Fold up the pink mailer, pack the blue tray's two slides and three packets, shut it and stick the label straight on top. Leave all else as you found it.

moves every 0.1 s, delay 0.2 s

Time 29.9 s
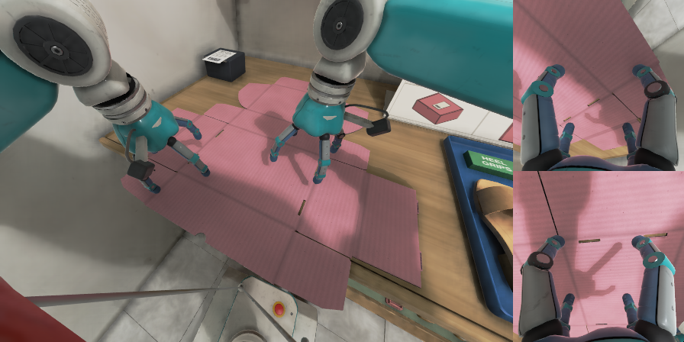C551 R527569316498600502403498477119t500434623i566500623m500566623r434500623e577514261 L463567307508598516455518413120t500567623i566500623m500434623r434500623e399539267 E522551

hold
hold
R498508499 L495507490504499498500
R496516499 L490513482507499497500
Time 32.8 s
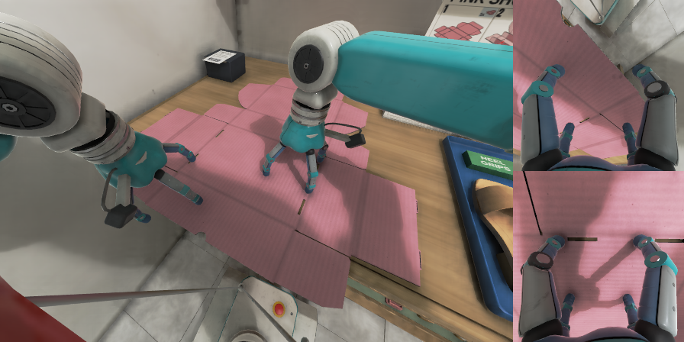C551 R524578316500600501405500470120t500434623i567500622m500567623r434500623e571515262 L461571297510598519454521414120t500567623i566500623m500434623r434500623e393539258 E522551

R500516498500501500500i495500502 L503514508506500497500
L506504513503500499500t500497500i497500500m500503500r503500500e502501507
L505495511502500499500t500493502i490500502m500510502r510500502
Rt500502500 L502490505t500500501i497500500m500503500r503500500
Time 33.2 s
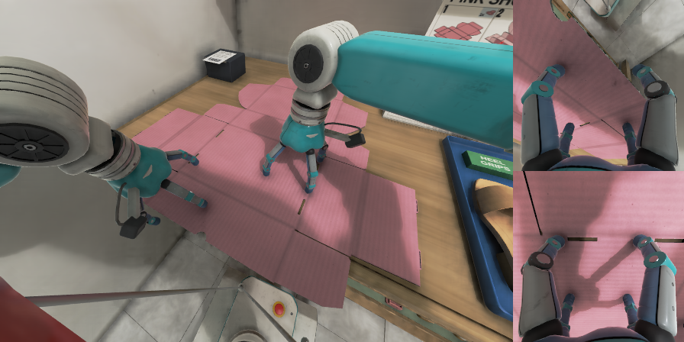C551 R524578317500600501405500470120t500434623i567500623m500567623r434500623e571515262 L462577299514595527455530416120t500567623i566500623m500434623r434500623e391538254 E522551

Ri494500502 L501486504t500490503i490500502m500510502r510500502
L502483505499500500500t500478503i475500501m500525501r525500501
Rm500497501 L502482506497500501500t500464501i457500495m500543495r543500495
Ri493500502r499500500 L504481507496500501500t500460499i455500490m500545490r545500490
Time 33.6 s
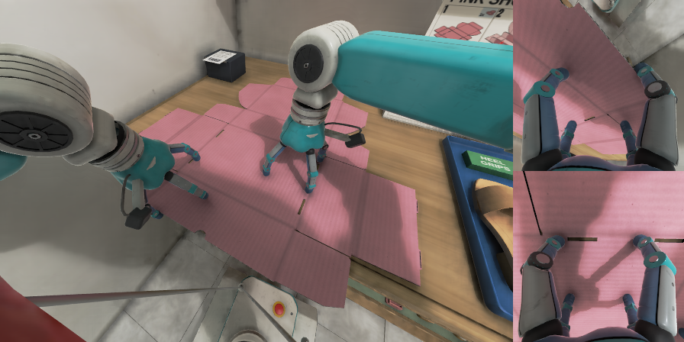C551 R524578317500600500405500470119t500434623i568500623m500567623r434500623e571515262 L463574301515595528456532416116t500570623i560500624m500440624r440500624e391538256 E522551

L507480510496500502500t500500499i516500498m500484498r484500498
Rt500503501r502500501 L508481513495499503500t500500498i526500502m500474502r474500502
Rm500496502 L508483515494499503500t500508497i531500502m500469502r469500502
Rt500504502r503500501 L509484516493500503500t500494498i509500499m500491499r491500499e518498534
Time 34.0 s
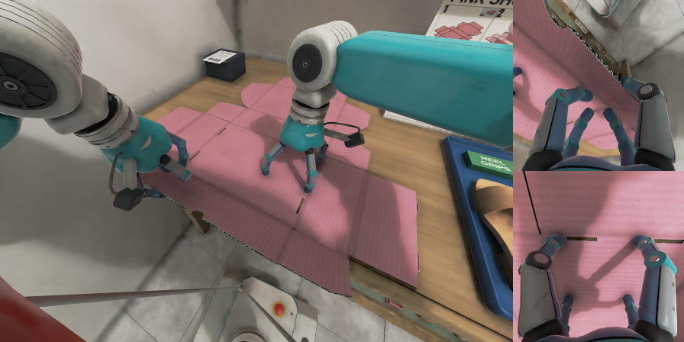C551 R524578317500600500404500471121t500433622i567500623m500567623r431500622e570515262 L464567303512597523454526415053t500545625i522500621m500478621r478500621e395539263 E522551

Ri493500503m500495502r504500501 L510485518495500502500t500495498i504500499m500496499r496500499e513492539
L511485521497500502500t500494500i500500499m500500499r500500499e510489538
Rt500505502i492500503r504500502 L512488523499500501500t500490501i492500500m500508500r508500500e508487534
Rt500505501r505500501 L512491524501500499500t500484500i481500498m500519498r519500498e504485531
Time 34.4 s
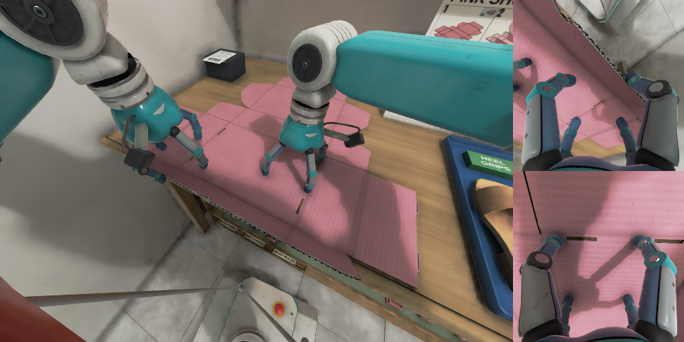C551 R524578317500600500404500471121t500432623i567500623m500567623r431500623e570515262 L467561309508598515454518413090t500554622i549500623m500451623r451500623e402538276 E522551

Ri493500502m500493502r507500502 L512495524503500498500t500472497i466500492m500534492r534500492e500486526
Rt500508502i488500503m500488503r513500503 L512498524505500497500t500471494i466500489m500534489r534500489e499487520
Rt500512502i482500503m500482503r519500503 L511502523506500497500t500499501i510500502m500490502r490500502e499491512
Rt500511502i484500503m500483503r517500503 L510505520507500496500t500505502i519500506m500481506r481500506
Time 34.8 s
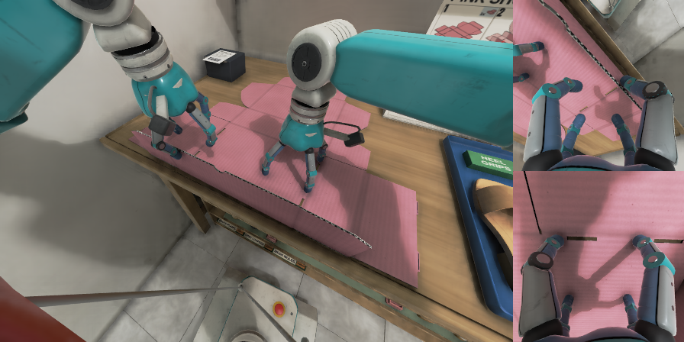C551 R524578317500600500404500471121t500433623i567500623m500567623r432500623e570515262 L472557318509598517454519413063t500544622i532500621m500468621r468500621e404532289 E522551

Rt500510502m500484503 L508507516507500496500t500509503
Rt500508502i486500503m500487503r513500503 L506510512506500497500i508500501m500492501r492500501
Rt500506501i489500502m500490502r509500502 L505511510505500497500t500501501i502500500m500498500r498500500
Rt500505501i491500502m500492502r507500502 L504507508504500497500t500499501
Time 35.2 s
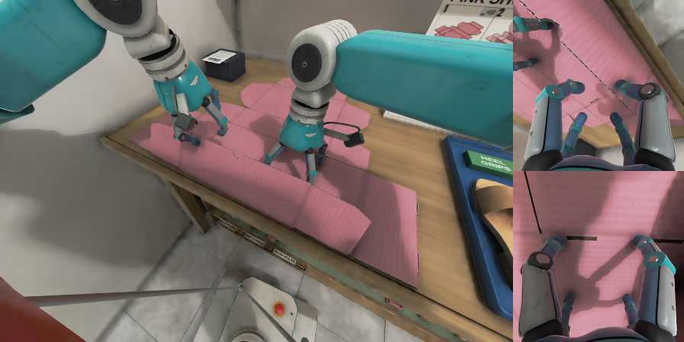C551 R524578317500600500404500471118t500434623i567500623m500566623r435500623e570515262 L476559326514596526455530416063t500540623i536500623m500464623r464500623e404530292 E522551

Rt500504501i493500502m500494502r505500502 L501491503
Rt500503501i494500502m500495502r504500502 L499474498t500498500
Rt500502501i495500502m500496501r503500501 L498464497
Rm500497501r502500501 L497464497t500496499
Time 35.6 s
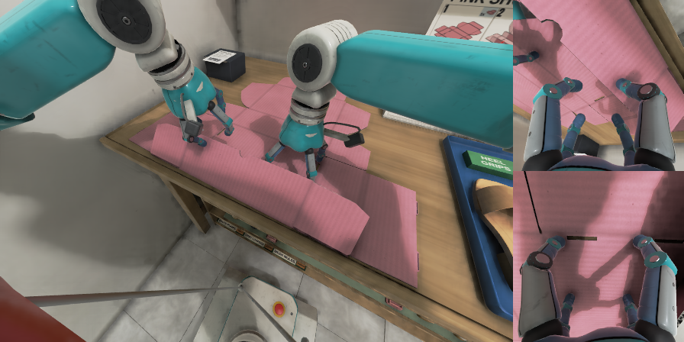C551 R524578317500600501404500471119t500434623i567500623m500566623r435500623e570515262 L478560329517594531456535417067t500542624i538500623m500462623r462500623e403531291 E522551

Ri496500501 L498478497
Rt500501500 L499492499
Ri497500501m500498501r501500500
hold
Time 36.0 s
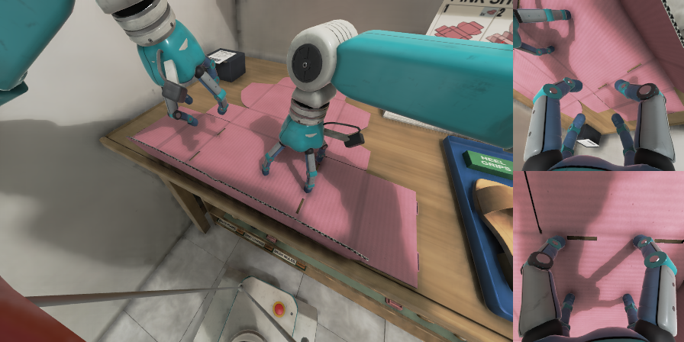C551 R524578317500600501404500471119t500434623i567500623m500566623r435500623e570515262 L477547327517593532457536417064t500539623i538500623m500462623r462500623e404528295 E522551

R502516497
hold
L501500502
hold
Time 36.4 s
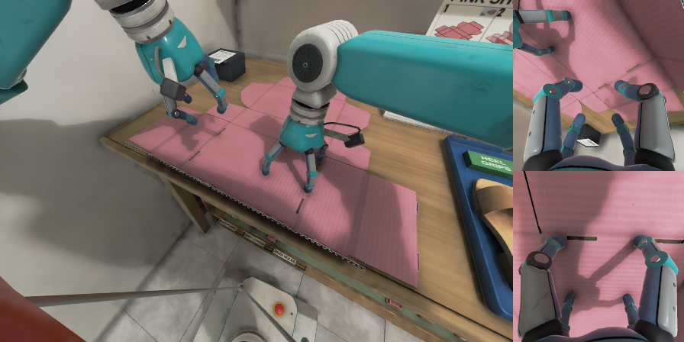C551 R524578317500600501404500471119t500434623i567500622m500566623r435500623e570515262 L477547327517593532457536417063t500538623i538500623m500462623r462500623e404528295 E522551

hold
L500500501
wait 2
Lt500502501i503500501m500498501r497500501
Lt500510502i514500501m500490502r486500501
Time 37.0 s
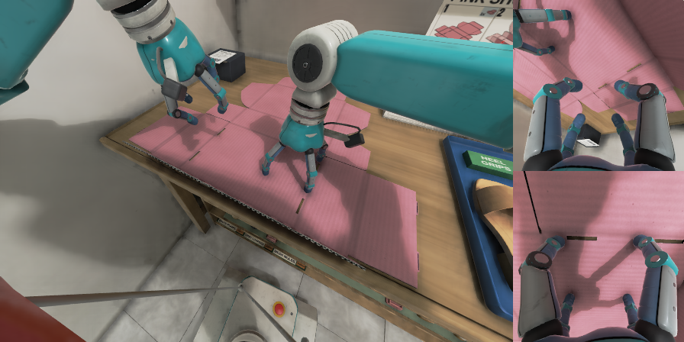C551 R524578317500600501404500471119t500434623i567500622m500566623r435500623e570515262 L477547328517593532457536417063t500538623i538500623m500462623r462500623e405528295 E522551

Lt500522502i538500497m500478502r462500497
Lt500526500i543500493m500471500r457500493
Lt500522498i542500485m500475498r458500485
Lt500515497i523500489r477500489
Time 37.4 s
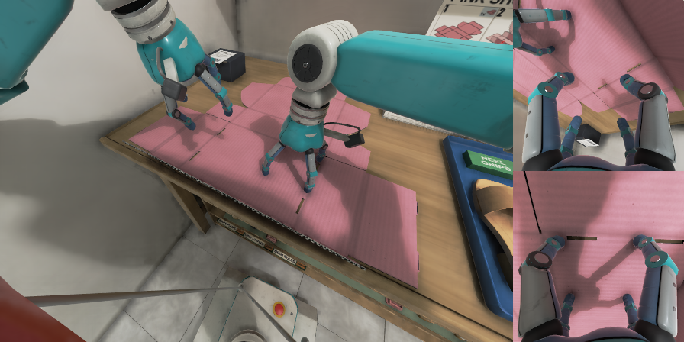C551 R524578317500600501404500471119t500434623i567500622m500566623r435500623e570515262 L477547328517593532457536417093t500553626i561500624m500448626r439500624e405528295 E522551

Li511500492r489500492
Li507500494r493500494
Lt500501500
L499501507500507501500t500489501i504500497m500508500r496500497
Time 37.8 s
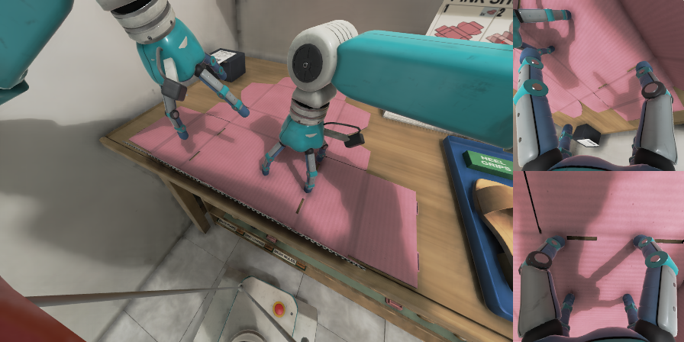C551 R524578317500600501404500471119t500434623i567500622m500566623r435500623e570515262 L477547328517593532457536417126t500572623i592500612m500428624r408500612e405528295 E522551

L496503519500520502500t500487501m500511500
L494504527500530502500t500489500m500511500
L494505529499533502500t500493499m500510499
L494505529499533503500t500494499m500510499
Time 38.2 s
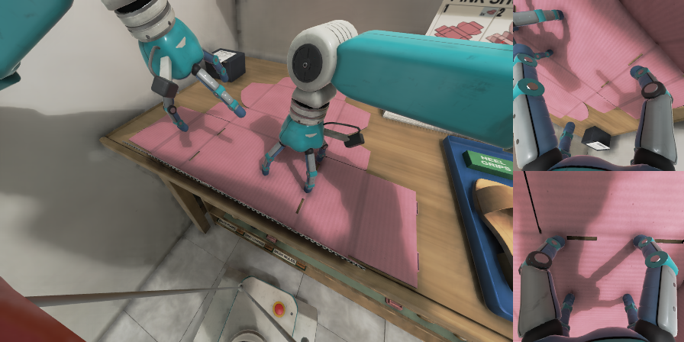C551 R524578317500600501404500471119t500434623i567500622m500566623r435500623e570515262 L476548332521594528441535427112t500562624i597500608m500437624r403500608e402525297 E522551

L494505529499533503500t500495499m500510499
L494505529499533502500t500494500m500512500
L494505529500533502500t500493500m500512498
L495505528500533503500t500493500m500513495
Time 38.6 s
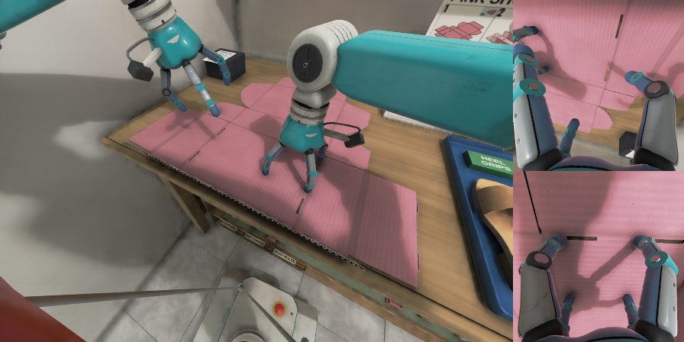C551 R524578317500600501404500471119t500434623i567500622m500566623r435500623e570515262 L473550344528595514412531464093t500555623i596500608m500448623r404500608e397516303 E522551

L495505528499533503500t500492500m500512491
L495507527499534503500t500493499m500513490
L496508525500533503500t500493497m500504495
L497508522500529502500t500491494m500504496
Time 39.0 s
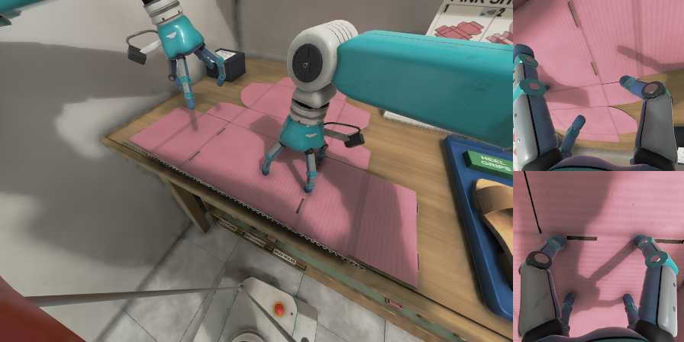C551 R524578317500600501404500471119t500434623i567500622m500566623r435500623e570515262 L471553356527596499404527510068t500546623i596500608m500465617r404500608e400509310 E522551

L497508518500522502500t500489491m500503498
L498508514500514501500t500489493m500501500
L498508511t500490497i498500502m500510495r502500502
L499508509t500503502i499500500m500501500r501500500
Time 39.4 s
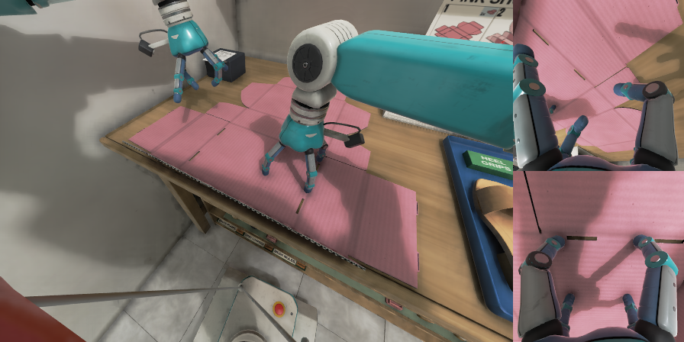C551 R524578317500600501404500471119t500434623i567500622m500566623r435500623e570515262 L469556364522597488414525545050t500534616i596500608m500470611r404500608e408505316 E522551

L499507508t500502499
L499507508t500501497
L499508507t500496496i502500498m500501500r498500498
L500508506t500491496i501500499m500514493r499500499
